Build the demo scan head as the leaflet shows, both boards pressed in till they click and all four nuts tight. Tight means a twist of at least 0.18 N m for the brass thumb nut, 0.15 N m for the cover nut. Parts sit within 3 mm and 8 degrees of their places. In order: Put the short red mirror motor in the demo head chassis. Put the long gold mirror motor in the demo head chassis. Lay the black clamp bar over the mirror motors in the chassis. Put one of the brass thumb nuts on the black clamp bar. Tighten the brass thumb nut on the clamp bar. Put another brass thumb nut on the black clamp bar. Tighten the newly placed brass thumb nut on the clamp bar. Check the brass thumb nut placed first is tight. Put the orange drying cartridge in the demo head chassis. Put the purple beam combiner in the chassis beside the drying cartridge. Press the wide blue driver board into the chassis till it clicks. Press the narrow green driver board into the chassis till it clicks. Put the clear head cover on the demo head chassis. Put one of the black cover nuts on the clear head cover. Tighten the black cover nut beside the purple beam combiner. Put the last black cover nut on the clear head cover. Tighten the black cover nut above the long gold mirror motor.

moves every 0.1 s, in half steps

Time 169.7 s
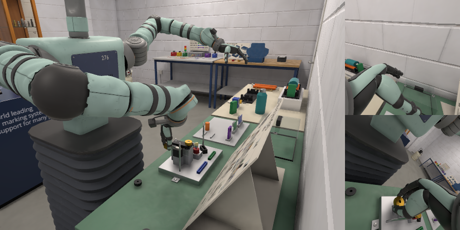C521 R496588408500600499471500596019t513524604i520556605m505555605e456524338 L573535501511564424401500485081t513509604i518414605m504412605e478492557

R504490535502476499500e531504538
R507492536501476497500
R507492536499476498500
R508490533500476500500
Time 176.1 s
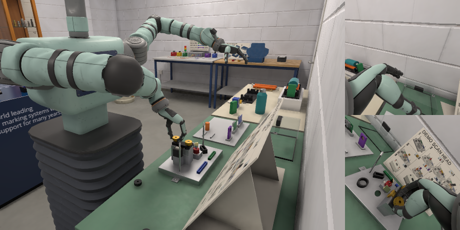C521 R503592428499600500588501452019t513524604i520555605m504555605e473524369 L573535501511564424401500485081t513509604i518414605m504412605e478492557

Rt501506498i500497499m500498499
Rt500502500i500499500m500499500
Rt500499500i500501500m500501500
Rt500499500i500502500m500502500
Rt500498500i500502500m500503500
Rt500498500i500503500m500503500
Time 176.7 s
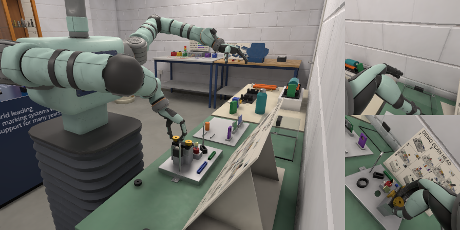C521 R503592428499600500588500452024t513521604i520557605m504557605e473524369 L573535501511564424401500485081t513509604i518414605m504412605e478492557

Rt500494500i500505500m500506500
Rt500495500i500505500
Rm501504500
hold
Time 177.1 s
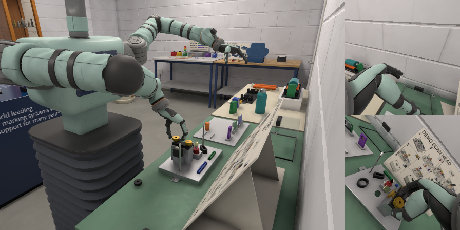C521 R503592428499600500588500452034t513516604i520562605m505563605e473524369 L573535501511564424401500485081t513509604i518414605m504412605e478492557

R497498499500488500500
R496498500500450500500
R496498500502416499500
R494498496502402499500e463520418
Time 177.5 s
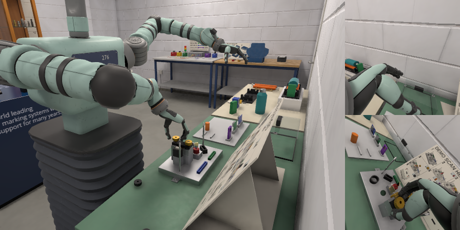C521 R503592428499600500599501485034t513516604i520563605m505563605e469528360 L574535502511564424401500485081t513509604i518414605m504412605e478492557

R493496494502400499500
R497496497502398499500
R497498499502400499500e478468457
R497498499502400499500
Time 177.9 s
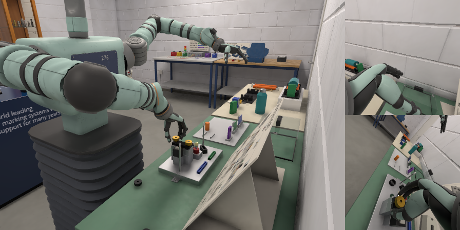C521 R502593427499600498576502565034t513516604i520563605m505563605e463525347 L573535501511564424401500485081t513509604i518414605m504412605e478492557

R499496498503406501500
R503494497502420499500
R506494498502430499500e501516502
R504496499502430499500
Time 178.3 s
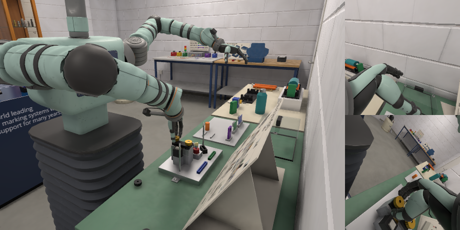C521 R503592427500600498526502597034t513516604i520563605m505563605e464518347 L574535502511564424401500485081t513509604i518414605m504412605e478492557

R499496498503416501500
R497496499501404502500
R498496501500400500500
R501498502500400500500
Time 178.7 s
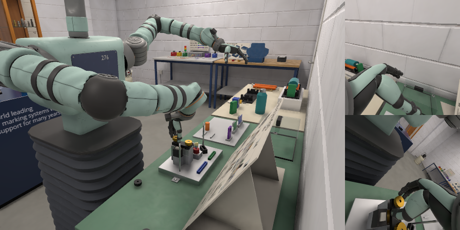C521 R503592427500600500455500590034t513516604i520563605m505563605e466532354 L573535501511564424401500485081t513509604i518414605m504412605e478492557

R500498504500400500500
R499498503499400498500
R498498501497400499500
R498498501497400499500
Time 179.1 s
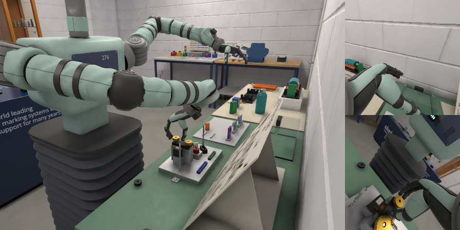C521 R503592428500600502410499543034t513516604i520563605m505563605e472533373 L574535501511564424401500485081t513509604i518414605m504412605e477492557

R498498501497400497500e515482593
R496498501497400497500
R496496501497400497500
R496496500497400497500e500508545
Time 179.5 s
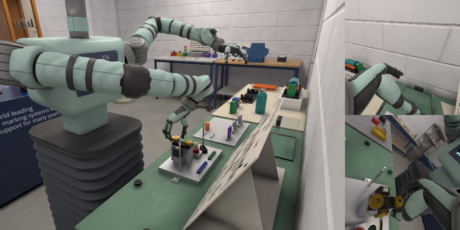C521 R503592428499600502409500459034t513516604i520563605m505563605e474531389 L573535501511564424401500485081t513509604i518414605m504412605e477492557

R495498498496400495500
R497498497496400495500e500496511
R497496497497400497500e503480501
R495496498499410498500e505476490
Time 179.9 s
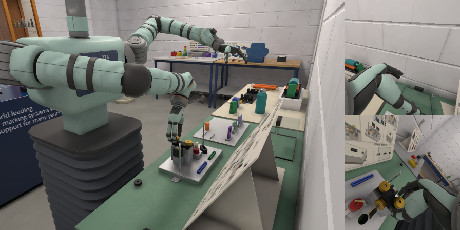C521 R503592428500600501462501407034t513516604i520563605m505563605e474531391 L573535501511564424401500485081t513509604i518414605m504412605e478492557

R496496500499448498500
R497496499498484501500
R499496498500498500500
R497498499
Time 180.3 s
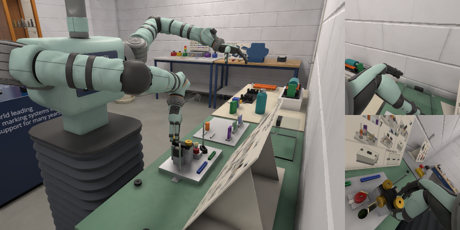C521 R503592428500600500476500403034t513516604i520563605m505563605e475529389 L573535501511564424401500485081t513509604i518414605m504412605e478492557

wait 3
Rt500501500
Rt500505500i500496500m500495500
hold
Rt500505500i500496500m500495500
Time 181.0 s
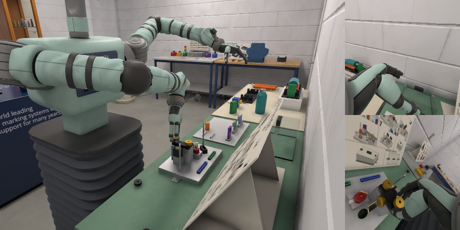C521 R503592428500600500476500403028t513519604i520560605m505560605e475529389 L573535501511564424401500485081t513509604i518414605m504412605e477492557

Rt500504500i500496500m500495500
Rt500504500i500496500m500495500
Rt500504500i500496500m500495500
Rt500499500i500496500m500501500
Rt500503499i499499500m500498499
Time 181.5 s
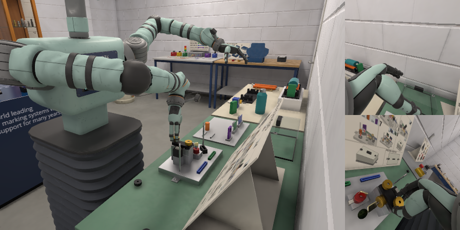C521 R503592428500600500476500403022t513522605i521556605m505556606e475529389 L573535501511564424401500485081t513509604i518414605m504412605e478492557

Rt500508498i499498499m500496498
Rt501512497i499497499m500494498
Ri499496499
Ri499495499m500494498e498514501
R497496499500502500500
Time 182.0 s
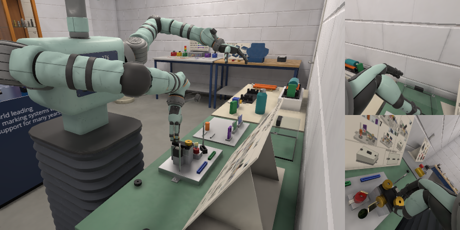C521 R503592428500600501476500403020t513524604i520556605m506556605e475530389 L573535501511564424401500485081t513509604i518414605m504412605e477492557

R497498499500534500500e499504515
R496496500499574498500t500506498i500497499m499495498e500502523
R498496501499594498500t500507498e499512520
R498498501500600500500t500509498i500497499
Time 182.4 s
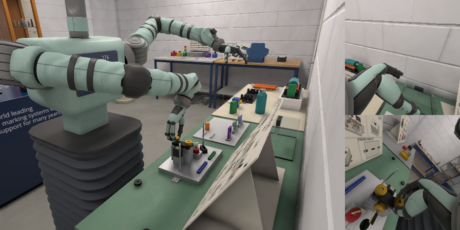C521 R503592428500600500428500431019t513524604i520556605m505556605e474532391 L573535501511564424401500485081t513509604i518414605m504412605e478492557

R497496499501600502500i499495499m500494498
R499496498500598500500t501509498
R499496498500598500500
R499496496502600499500
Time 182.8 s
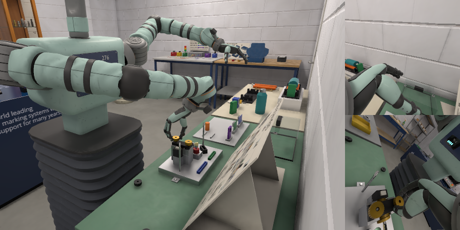C521 R503592428500600499400500491019t512525604i520556605m505556605e474532386 L573535501511564424401500485081t513509604i518414605m504412605e477492557

R497496497502600499500i499494498m500494498
R497496497500598500500
R497496497500598500500
R497496497502598499500
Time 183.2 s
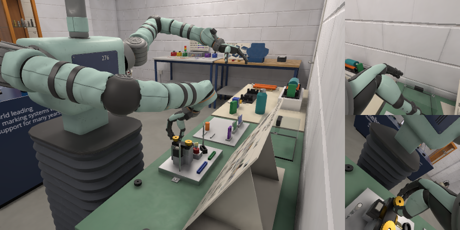C521 R503592428499600499428501570019t512524604i520556605m505555605e471535368 L573535501511564424401500485081t513509604i518414605m504412605e477492557

R497496497502598499500e465502413
R497496497501600497500
R497496497501600497500
R496498495502598499500
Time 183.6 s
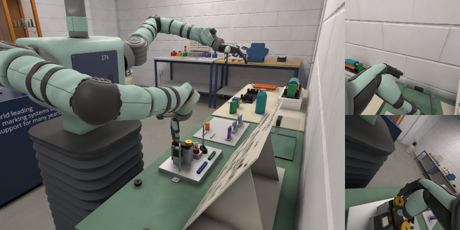C521 R503592427499600499497501600019t513524604i520556605m505555605e464533350 L573534501511564424401500485081t513509604i518414605m504412605e478492557

R496498495501594497500
R495498498501586497500
R491498499502582499500e493484488
R491498499500588500500e490534491
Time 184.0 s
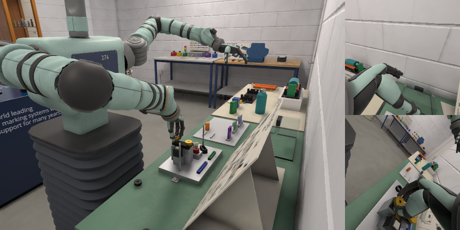C521 R502593427498600499560501580019t512525604i520556605m505556605e461524345 L574535501511564424401500485081t513509604i518414605m504412605e478492557

R495498498499594498500
R496496500499598496500t503508498
R494496500499600496500
R496496501499600498500
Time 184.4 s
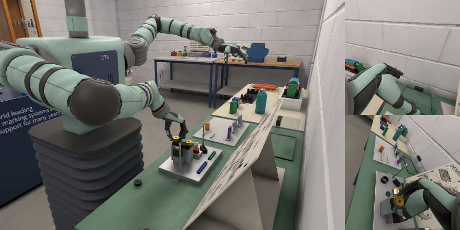C521 R502592427499600501599501517019t513525604i521556605m505555605e463533349 L573535501511564424401500485081t513509604i518414605m504412605e478492557

R498498501499600498500
R500496500497600499500e542486585
R500496500496582500500
R498496501495544498500
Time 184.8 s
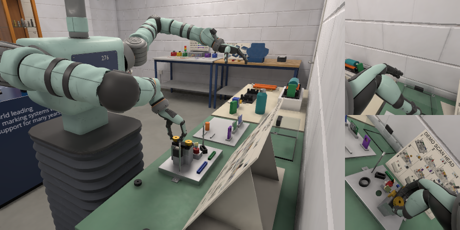C521 R503592428499600501588501453019t513523604i520555605m505554605e471532365 L573535501511564424401500485081t513509604i518414605m504412605e478492557

Rt502511497i499496499m500496499
hold
hold
Rt501507498i499498499m500498499
Rt500501500i500499500m500499500
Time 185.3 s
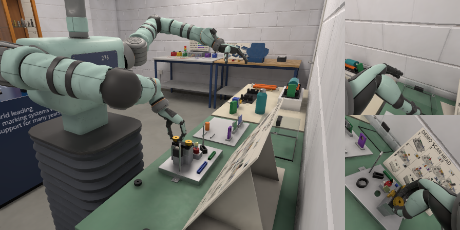C521 R503592428500600500587500451019t513523604i520555605m505555605e471531367 L573535501511564424401500485081t513509604i518414605m504412605e478492557

Rt500499500i500501500m500501500
Rt500499500i500501500m500502500
Rt500498500i500502500m500502500
Rt500498500i500503500m500503500
Rt500494500i500506500m500506500
Rt500495500m500506500
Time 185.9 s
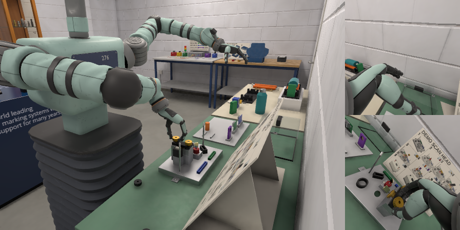C521 R503592428500600500587500452027t512519604i520559605m505559605e472531367 L573535501511564424401500485081t513509604i518414605m504412605e478492557

hold
hold
R497498499500484500500
R497498499500446500500i500501501
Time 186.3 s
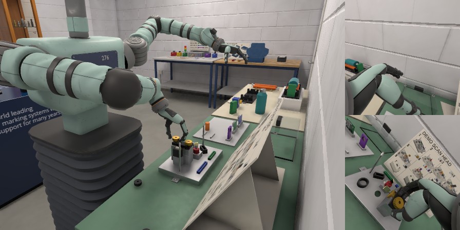C521 R503592428500600500590500456035t512515604i520562605m505563605e471531366 L573535501511564424401500485081t513509604i518414605m504412605e478492557

R495498498502414499500
R494498496502402499500
R494496496500398500500
R495496498502398499500
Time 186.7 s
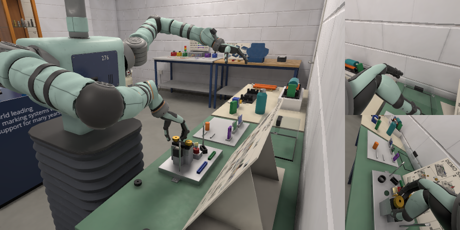C521 R502593427499600499599501515035t512515604i520563606m505563605e463535350 L573534501511564424401500485081t513509604i518414605m504412605e478492557

R497498499503400501500e478464457
R499498498503402501500
R501496497503404501500
R504494499502410499500e509472507
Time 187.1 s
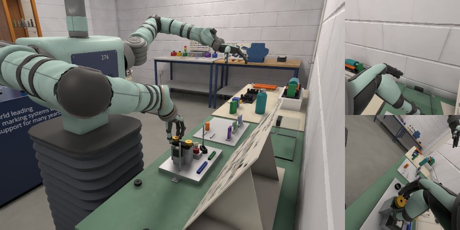C521 R502593427499600498554502584035t512515604i520563606m505563605e461525344 L573535501511564424401500485081t513509604i518414605m504412605e478492557

R504494499502414499500
R500496500503408501500
R498496501503402501500
R498496501503400501500
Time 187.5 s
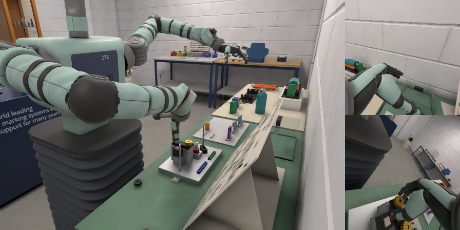C521 R503593427500600499497501600035t512515604i520563606m505563605e463532350 L573535501511564424401500485081t513509604i518414605m504412605e478492557

R499496503501400502500
R500496504500400500500
R497496503500400500500
R496496501498400501500
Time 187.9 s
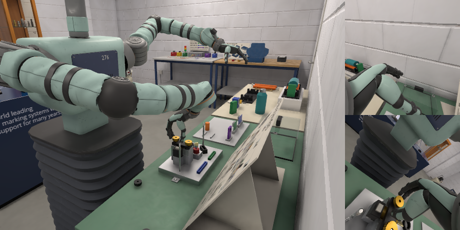C521 R503592428500600501422499562035t512515604i520563606m505563605e471535367 L574535501511564424401500485081t513509604i518414605m504412605e477492557

R496498501497400499500e524482600
R496498501497400499500
R496496501497400499500
R496496501497400497500
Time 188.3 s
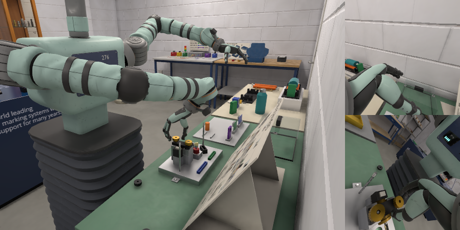C521 R503592428499600501400499491035t512515604i520563606m505563605e474532386 L573535501511564424401500485081t513509604i518414605m504412605e477492557

R496498500497398497500
R495498498497398499500
R495496498497400499500
R495496498499402496500e504486499
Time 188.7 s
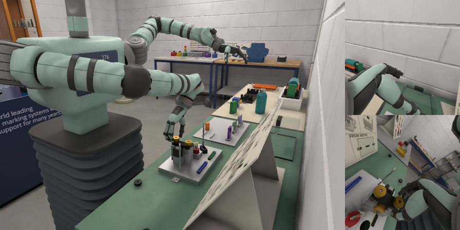C521 R503592428499600500435500424035t512515604i520563606m505563605e474532391 L573535501511564424401500485081t513509604i518414605m504412605e478492557

R495498498499406498500e505476490
R497498497499438498500
R497496499500478500500
hold
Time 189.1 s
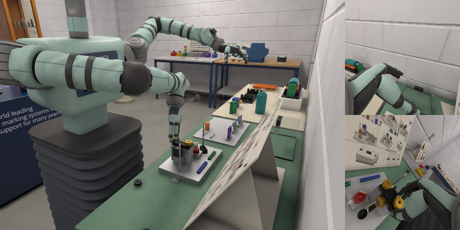C521 R503592428500600500476500403035t512515604i520563606m505563605e475530389 L573535501511564424401500485081t513509604i518414605m504412605e478492557

hold
hold
Rt500505500i500494500m500495500
hold
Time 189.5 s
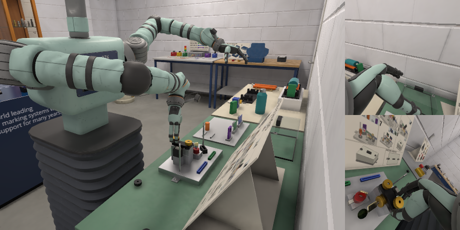C521 R503592428500600500476500403031t512517604i520560606m505561605e475529389 L573535501511564424401500485081t513509604i518414605m504412605e478492557

Rt500505500i500493500m500495500
Rt500504500i500493500m500495500
Rt500504500i500493500m500495500
Rt500504500i500498499m500495500
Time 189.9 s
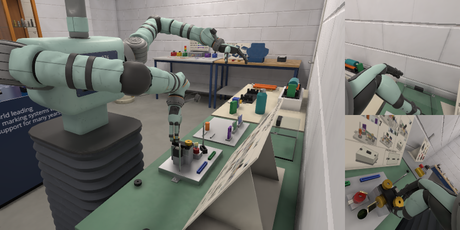C521 R503592428500600500476500403021t512521605i521555606m505555606e475529389 L573535501511564424401500485081t513509604i518414605m504412605e478492557

Rt501500500i499497499m500499500
Rt501504499i499494499m500498499
Rt501509498i499492498m500497498
Rm500496498
Rt501509498
Rt501510498i499492498e498514501
Rt501511497m500496498e496528500
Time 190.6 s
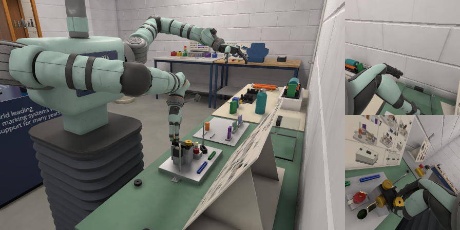C521 R503592428500600500476500403019t512523604i521554606m505554605e475531389 L573535501511564424401500485081t513509604i518414605m504412605e478492557

R497498499499504498500t501510497i498492498e494530502
R497498499499538498500e497512514
R496496501500578500500
R499496503500596500500e502492523
